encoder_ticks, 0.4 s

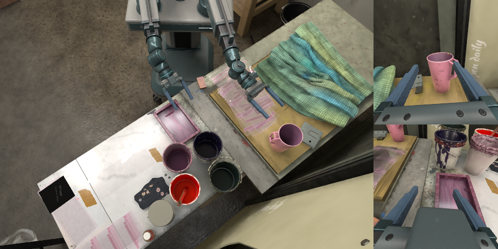R joints -12 7 23 38 -39 -45, 635 44 88, 68 53 -50, 61 -79 0, 80. L joints 13 41 49 -84 -27 -95, 711 431 194, 77 64 -5, 64 -77 1, 80. Torso joints 418. Camera 1162 90 1153, -36 -2 -93, -3 100 -1
1916,7,23,2476,1605,1540,80,2195,41,49,1096,1743,964,80,418

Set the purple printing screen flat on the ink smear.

done
